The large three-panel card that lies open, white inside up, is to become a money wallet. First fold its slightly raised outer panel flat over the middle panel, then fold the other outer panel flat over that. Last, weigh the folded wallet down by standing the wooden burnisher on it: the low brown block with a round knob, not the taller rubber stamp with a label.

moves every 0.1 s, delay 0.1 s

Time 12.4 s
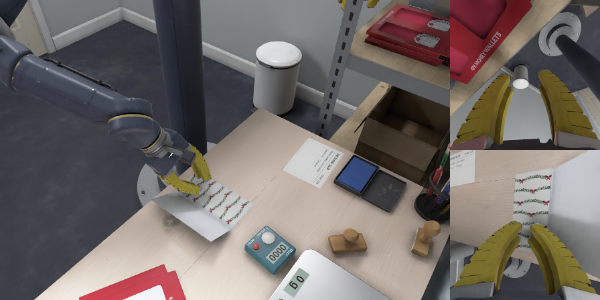C546 R483674390555584500442538428015e375594420 L585611497493595529403500476052e629547555

R492465490504500497531 L490534539509499503500
R485457482505500496500 L492536538508499502500
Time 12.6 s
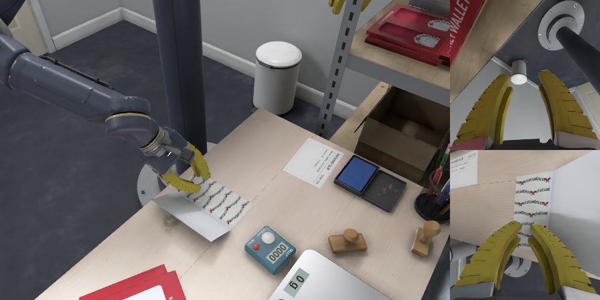C546 R482669389556583502442540429021e375593419 L582618506491593535403500475052e629547558

R480460476506500495500 L494537537507499502500
R474470468506500495500 L495538536508499502500
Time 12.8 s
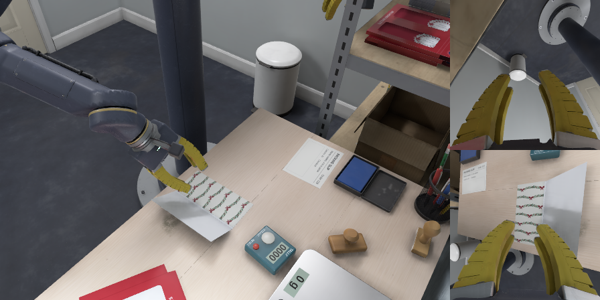C546 R478660385558581505444544430046e371588418 L581626514489591540403500474052e629547561

R470483462506500496500 L496538535508499502500
R471500462506500496500 L497538535507499502500
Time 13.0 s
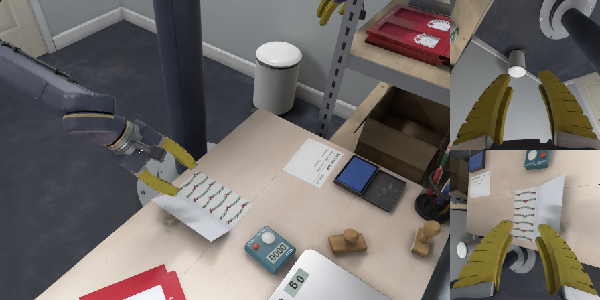C546 R472654377561579508445549432047e367585418 L580634522487588546404500473052e628547562

R474512468505500496500 L497537533506499502500
R484514481503500497500 L498526523504499501500
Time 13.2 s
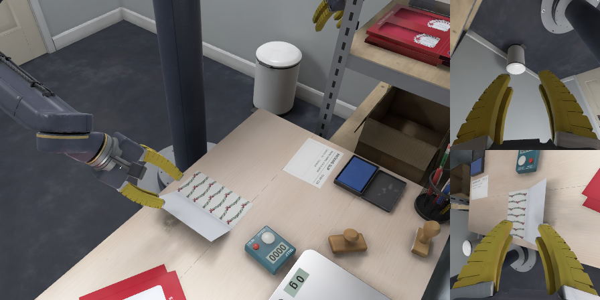C546 R466655369563576512447554435047e367585418 L579643530485585551404500472052e628549562

R494508492 L499513512502500500500
L500504505501500500500
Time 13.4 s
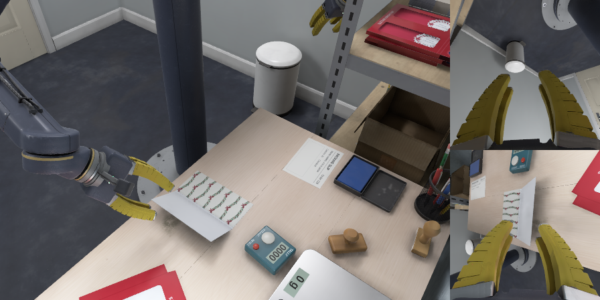C546 R463657366565575513448556436047e369588419 L579648534485584553404500472052e628551562

hold
R500500500
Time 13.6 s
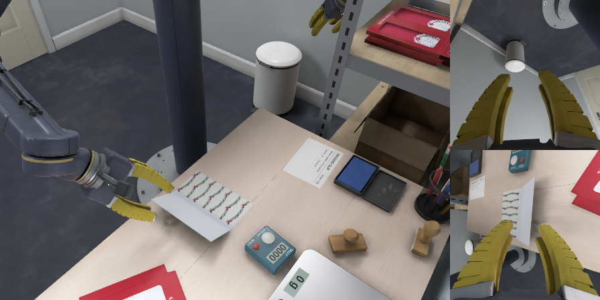C546 R463658366565575513448556435047e369588419 L579648534484583553404500472052e628551562

hold
R501503501
R506515508499499501500
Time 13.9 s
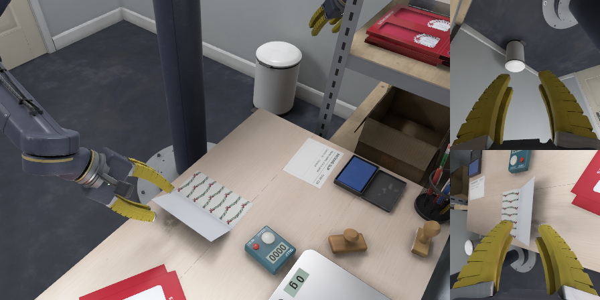C546 R463658366565575513448556435047e369588419 L579648534484583553404500472052e628551562

R511528514499498501500
R512528514
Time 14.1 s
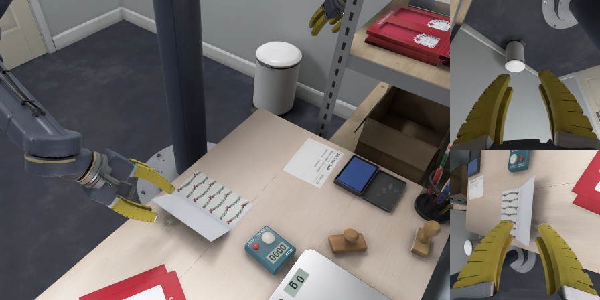C546 R464661367564576513448555435047e370590419 L579648534484583553404500472052e628551562

R508520511e506509503
R504510506
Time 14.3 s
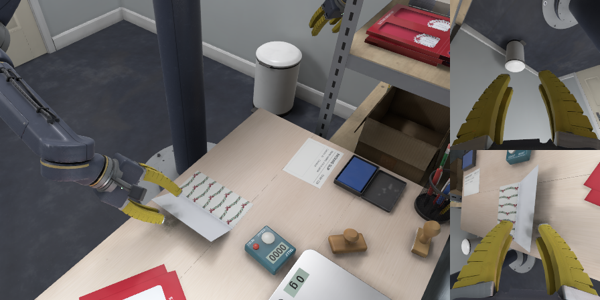C546 R467667370564576514449555434047e372594421 L579648534484583553404500472052e628551562

hold
hold
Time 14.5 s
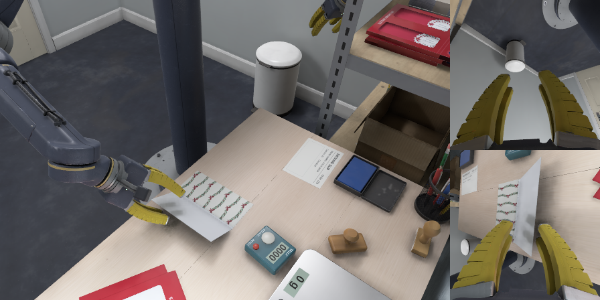C546 R468669372564576513449555434047e373594421 L579648534484583553404500472052e628551562

R499500500500500500460
R500500499500500500460
R500500500500500500460
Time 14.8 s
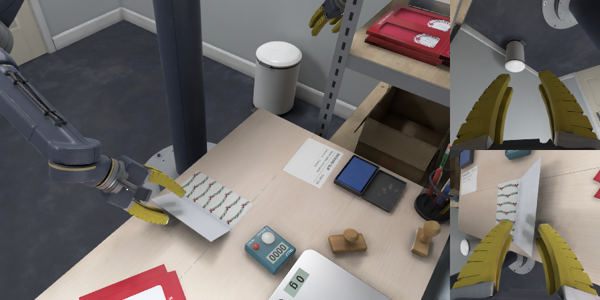C546 R468670372564576513449555434047e373594421 L579648534484583553404500472052e628551562

R500500500
R500500500500500500460
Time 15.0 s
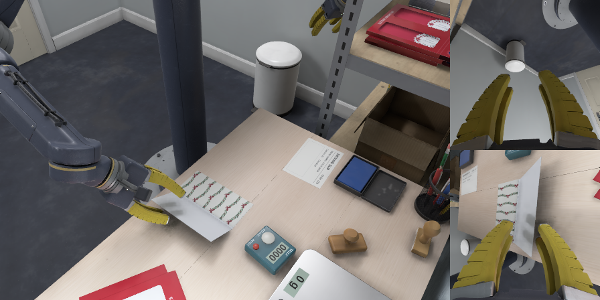C546 R468670372564576513449555434041e373594421 L579648534484583553404500472052e628551562

R500500500500500500464
hold
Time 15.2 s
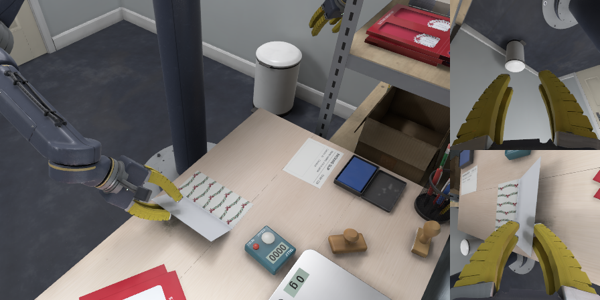C546 R468670372564576513449555434017e373594421 L579648534484583553404500472052e628551562

hold
hold
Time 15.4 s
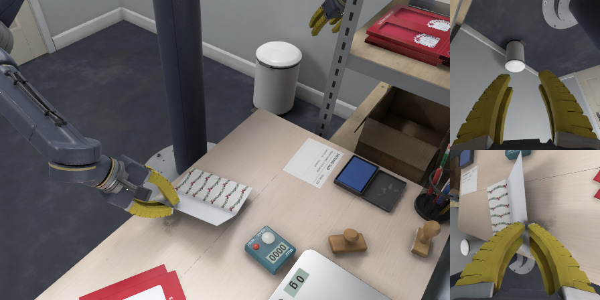C546 R468669372564576513449555434000e373594421 L579648534484583553404500472052e628551562

hold
R501500501499500501500
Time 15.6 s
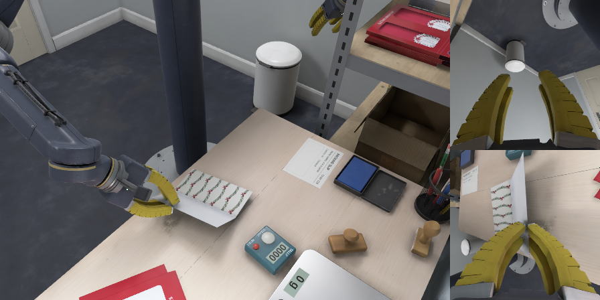C546 R468669372564576514449555434000e373594421 L579648534484583553404500472052e628551562

R506491508494500505500
R511482515488500509500
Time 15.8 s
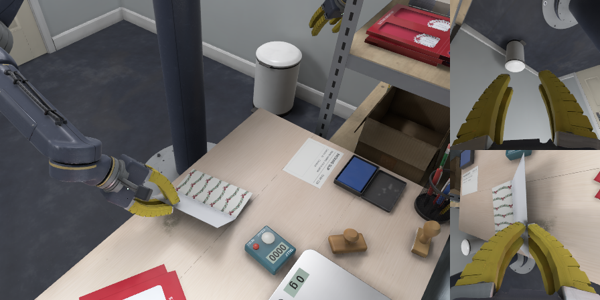C546 R468669372563577513448554434000e373594421 L579648534484583553404500472052e628551562

R511483515486499510500
R509491511487499510500
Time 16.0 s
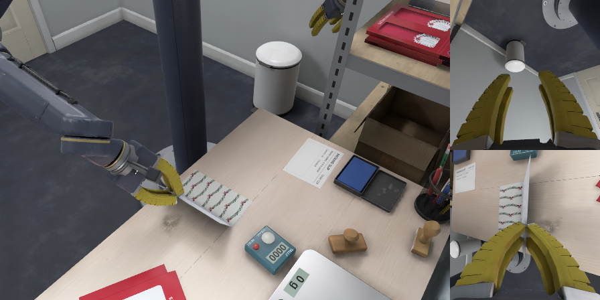C546 R471664376557582504444543429000e370589419 L579648534484583553404500472052e628551562

R506496508487500510500
R506497508487500511500
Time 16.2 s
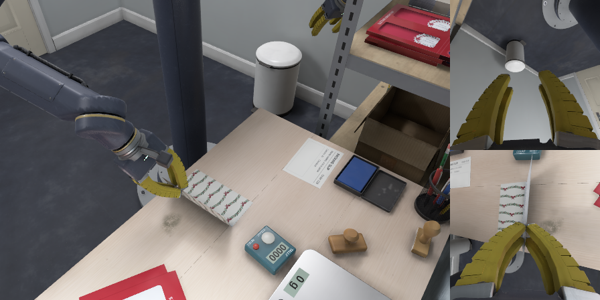C546 R473663378551586497442531425000e369585417 L579648534484583553404500472052e628551562

R506498507487500511500
R506499507486500511500
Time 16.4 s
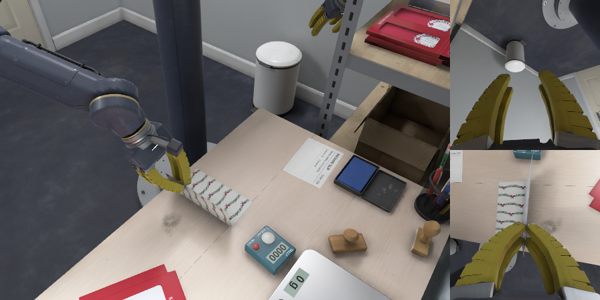C546 R474662380544589488440519422000e371583416 L579648534484583553404500472052e628551562

R506499508486500510500
R507500507486500510500
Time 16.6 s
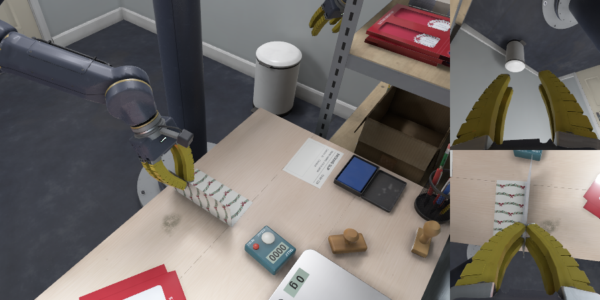C546 R475662381537590479439506421000e373582415 L579648534484583553404500472052e628551562

R506501507487500511500
R506501508487500511500
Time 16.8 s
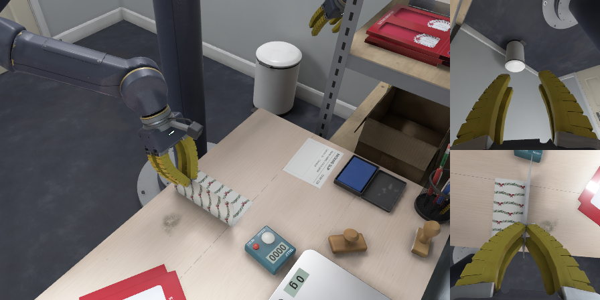C546 R477662383530590469439493421000e376583414 L579648534484583553404500472052e628551562

R506502508486500511500e524504497
R506503508486500511500
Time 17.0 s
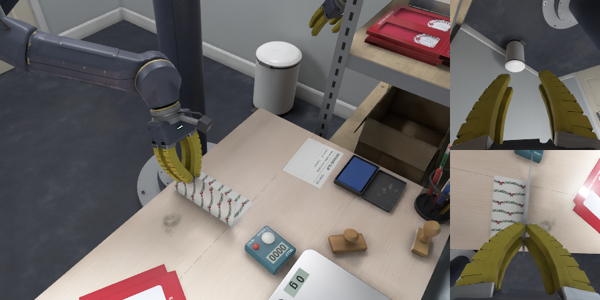C546 R478662385523589461440481422000e381584413 L579648534484583553404500472052e628551562

R506503507486501511500
R505503507487501510500
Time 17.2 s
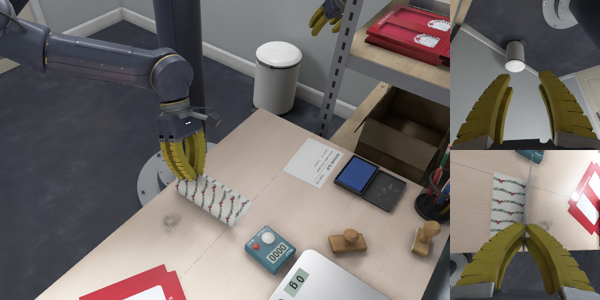C546 R479663386516586451442468425000e386585413 L579648534484583553404500472052e628551562

R504503505491500507500
R502501502495500504510
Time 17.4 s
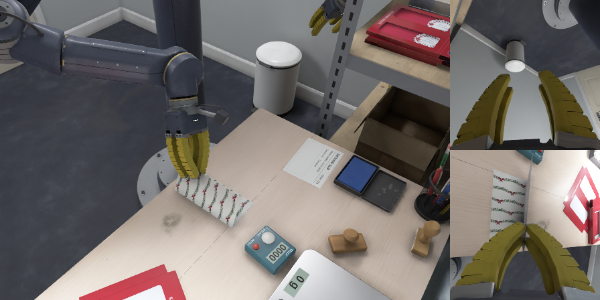C546 R480664388510582444445458428000e392588413 L579648534484583553404500472052e628551562

R501501501498500501508
R500500501500500500500
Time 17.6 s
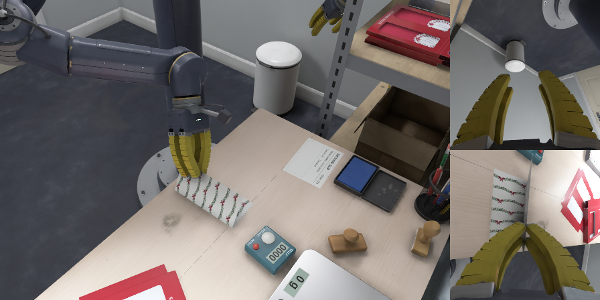C546 R481664388508580441445454430000e394589413 L579648534484583553404500472052e628551562

R500500500
hold
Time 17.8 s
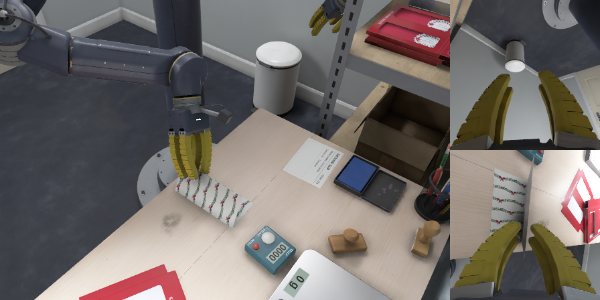C546 R481664388509581441445455430016e394589413 L579648534484583553404500472052e628551562

hold
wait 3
R503488505
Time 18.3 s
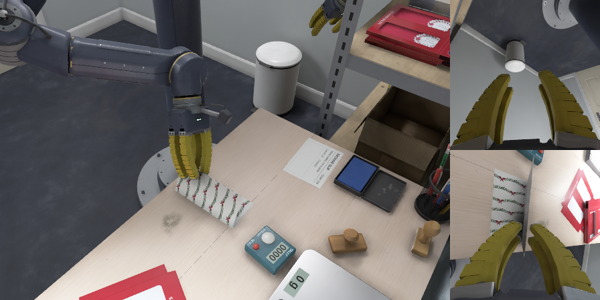C546 R481664388509581442445455429015e394589413 L579648534484583553404500472052e628551562

R507476509
R509471511e508487493
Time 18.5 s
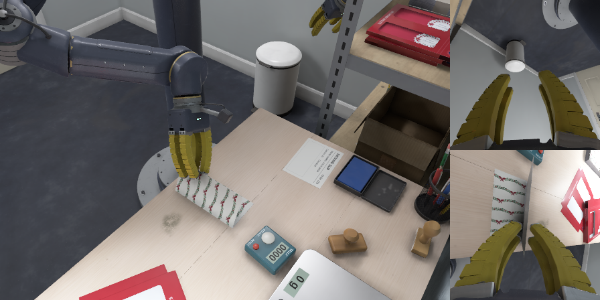C546 R481662389509581442445455430015e394588413 L579648534484583553404500472052e628551562

R506474508
R490483487
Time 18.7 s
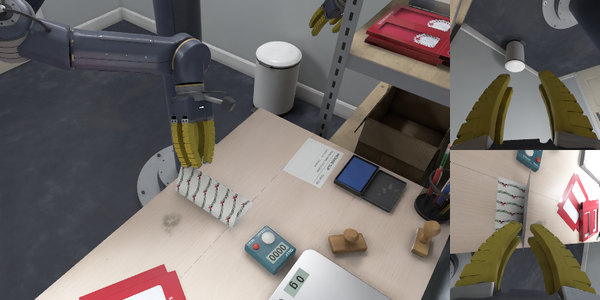C546 R483656391509581442445455429015e396586412 L579648534484583553404500472052e628551562

R475495467
R477508470502500499500
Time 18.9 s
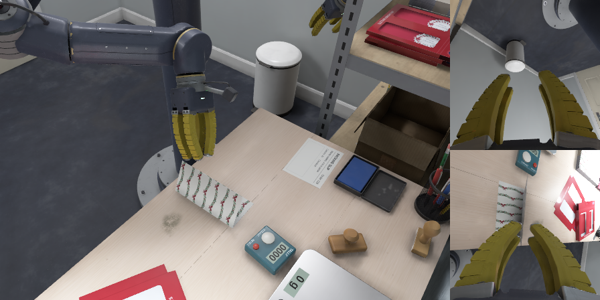C546 R482651390509581441445455429015e394583411 L579648534484583553404500472052e628551562

R491520489504500497500 L500500500
R510534513504500497500e507519507
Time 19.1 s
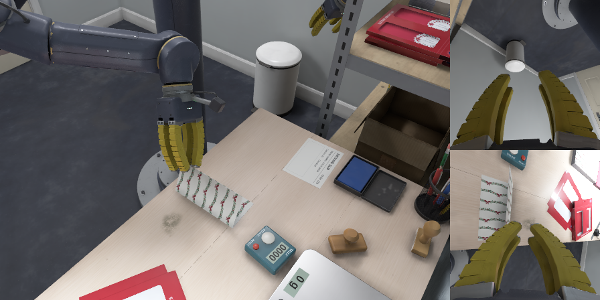C546 R476653382509581442445456429015e388581411 L579648534484583553404500472052e628551562

R521542527504500497500e519528510
R519540524504500497500e516527510
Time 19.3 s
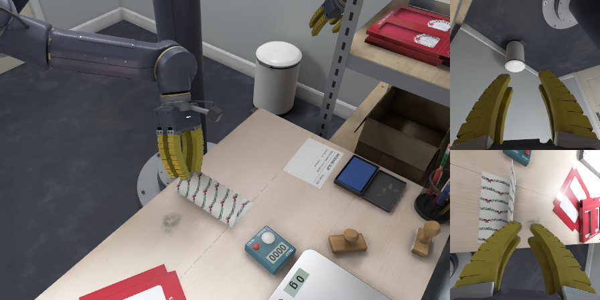C546 R478660384511583445444460428015e389585412 L579648534484583553404500472052e628551562

R509533513504500497500e506519509
R502521504e501510505
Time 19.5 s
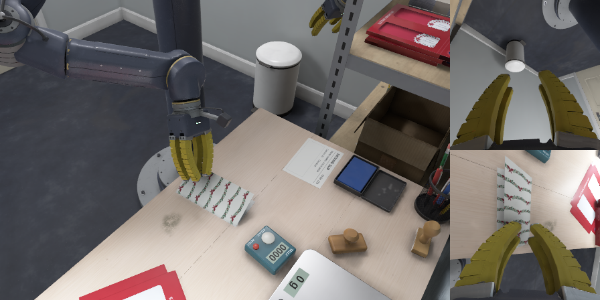C546 R482668390513584448443463427015e393591415 L579648534484583553404500472052e628551562

R500507501
R493484499500500499500
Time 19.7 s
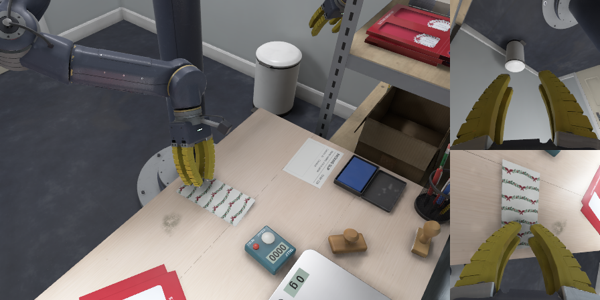C546 R483674391514585449443465426015e394594416 L579648534484583553404500472052e628551562

R485464497
R473460496
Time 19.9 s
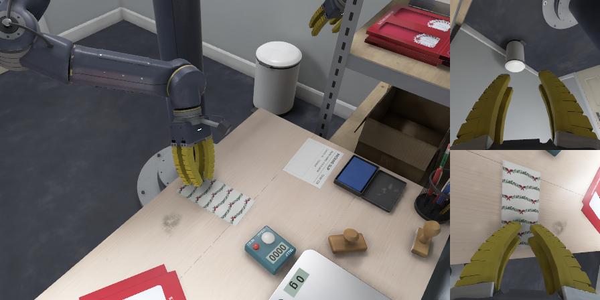C546 R482671391514585449443465426015e392593415 L579648534484583553404500472052e628551562

R464466495e461473495
R456474495e456474499
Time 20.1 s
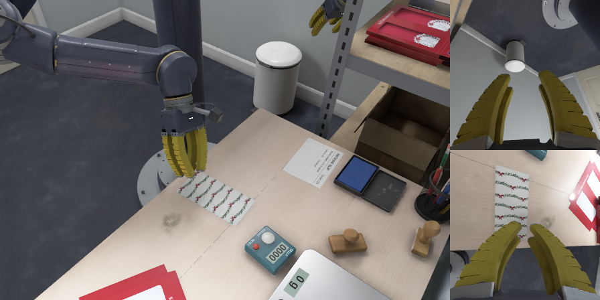C546 R477662390515585449442466426015e385588414 L579648534484583553404500472052e628551562

R454478495
R452481496
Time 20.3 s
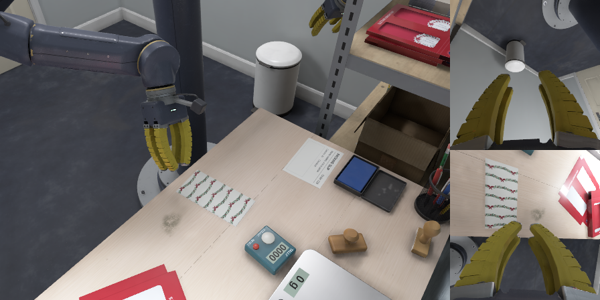C546 R467656389515585449442466426015e376582414 L579648534484583553404500472052e628551562

R451483496
R451484495
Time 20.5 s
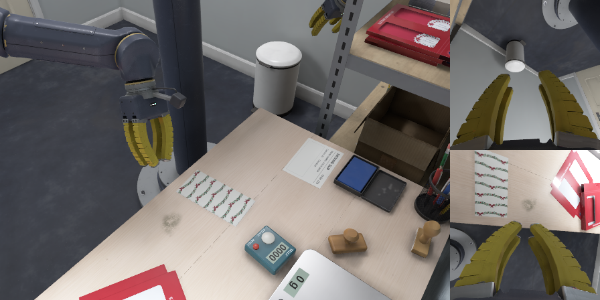C546 R457652388515585449442466426015e365578416 L579648534484583553404500472052e628551562

R454484495
R464488497e467482513
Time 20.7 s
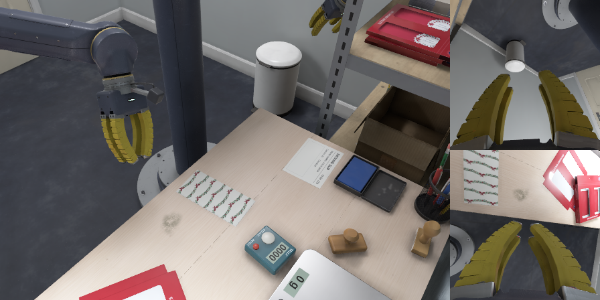C546 R446649387515585449442466426015e355574419 L579648534484583553404500472052e628551562

R476492498
R489496498
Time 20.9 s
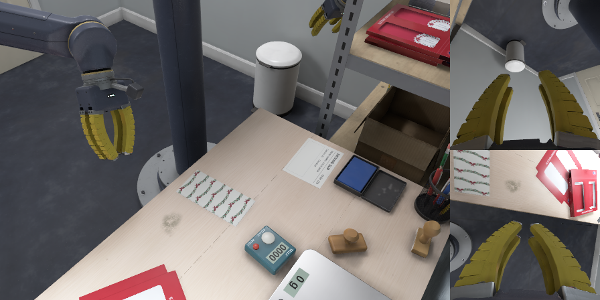C546 R438646387515585449442466426015e347570422 L579648534484583553404500472052e628551562

hold
hold
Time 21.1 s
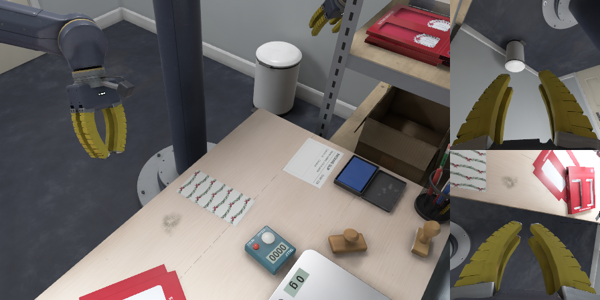C546 R435645386515585449442466426015e344568424 L579648534484583553404500472052e628551562

R500500500
hold
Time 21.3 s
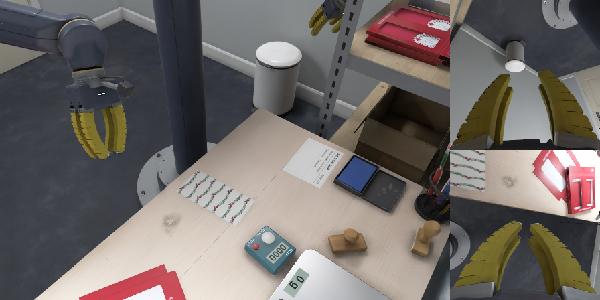C546 R435645386515585449442466426015e344568424 L579648534484583553404500472052e628551562

L499501497499501501500
L496504492497503502500
L492508483494506503500
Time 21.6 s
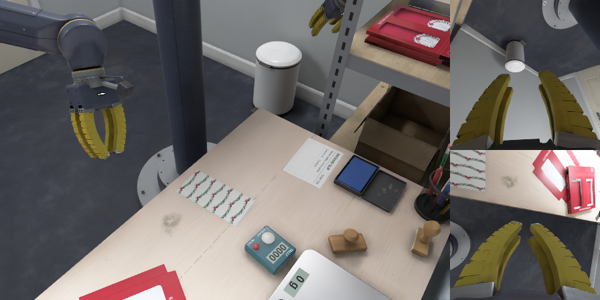C546 R435645386515585449442466426015e344568424 L578648534484583553404499472052e628551562

L488511474491509504500
L482514465487512505500
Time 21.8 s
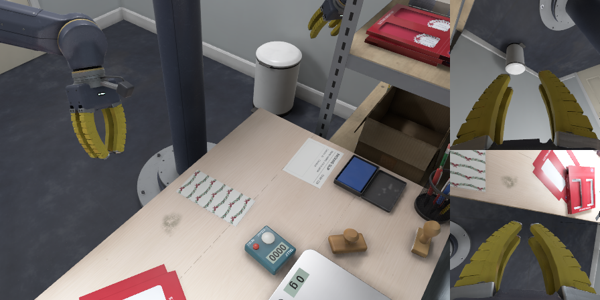C546 R435645386515585449442466426015e344568424 L577650531485585550403496476052e628554561

L476516458484515507500e497529484
L469516452481516509500e495535484
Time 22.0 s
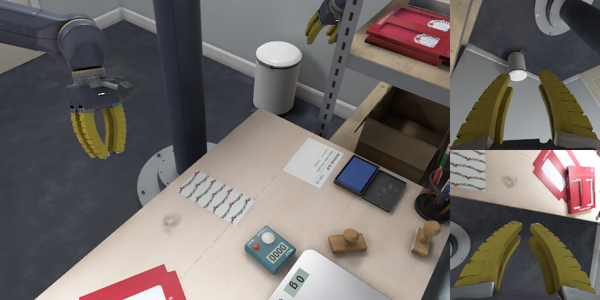C546 R435645386514585449442466426015e344568423 L573653523485589544401491486052e628558557

L463514446479517510500e492540484
L457511442476517510500e489543485
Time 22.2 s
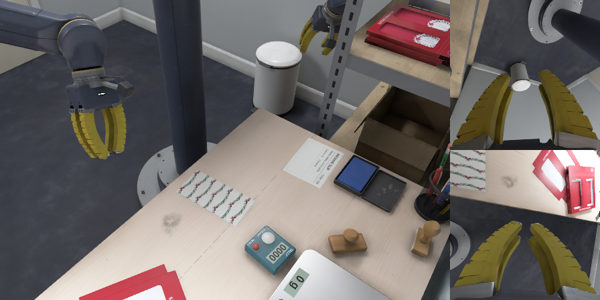C546 R435645386514585449442466426015e344568424 L567656513484593534401483499052e627566553

L452507440474517511500e485546488
L451501440472516511500e482547491
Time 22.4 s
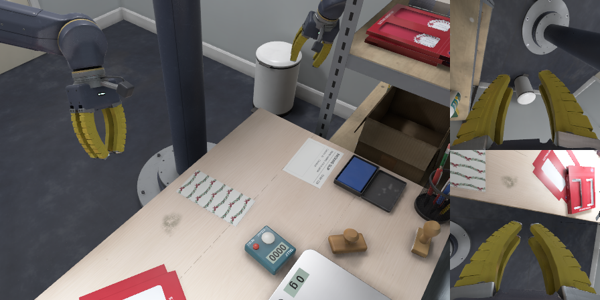C546 R435645386514585449442466426015e344568424 L558659500480596520404477515052e625575549

L451495440471513510500e479548495
L454490443471511509500e475548498
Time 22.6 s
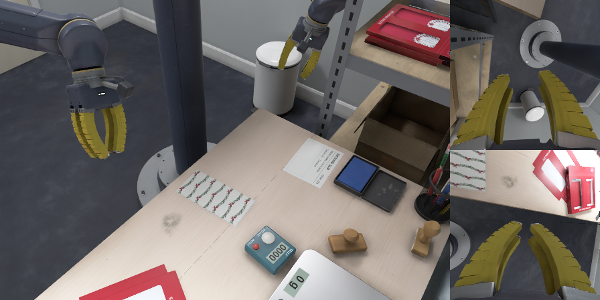C546 R435645386514585449442466426015e344568423 L547659488474596504409474532052e621586547

L458485447471509507500e473546502
L466481452473506506500e472543506
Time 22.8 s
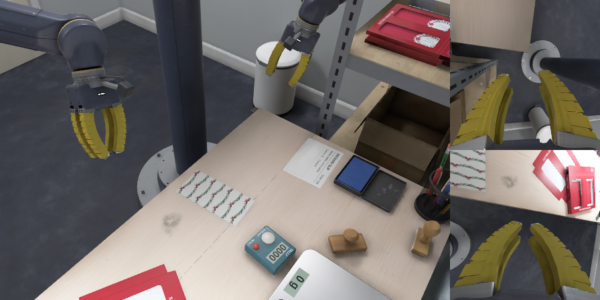C546 R435645386515585449442466426015e344568424 L537657475467593487414476545052e616596546

L473479457475504505500e471539509
L481479464477502503500e472534510
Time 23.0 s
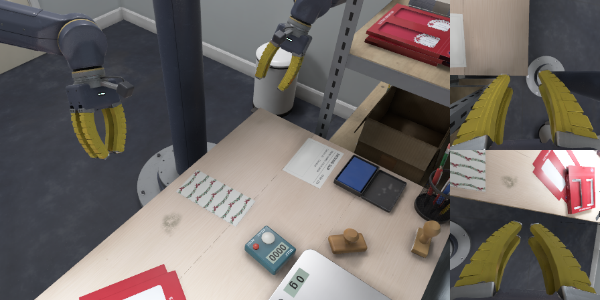C546 R435645386515585449442466426015e344568424 L529653465462588471417482553052e610606546

L487480470480500502500e475529511
L492483477484499501500e478524511
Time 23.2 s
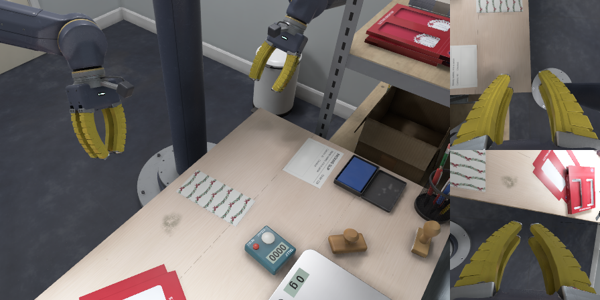C546 R435645386515585449442466426015e344568424 L525649457459581458419489558052e604613547

L496487483488498501500e482518510
L498491489491498501500e487513508
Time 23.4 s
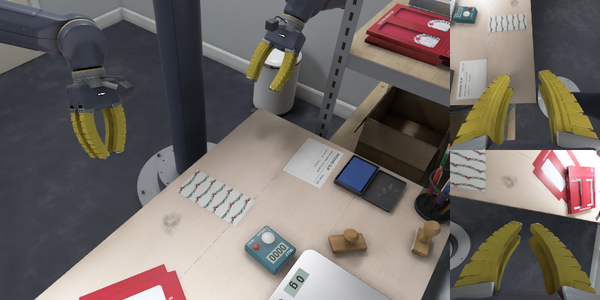C546 R435645386515585449442466426015e344568424 L523645451458575448419495558052e599618549

L500495494495499500500e492507505
hold
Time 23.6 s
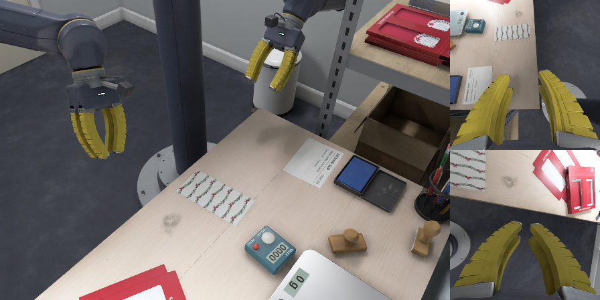C546 R435645386515585449442466426015e344568424 L523643449459571443418499557052e596621551

hold
L501501496500499500500
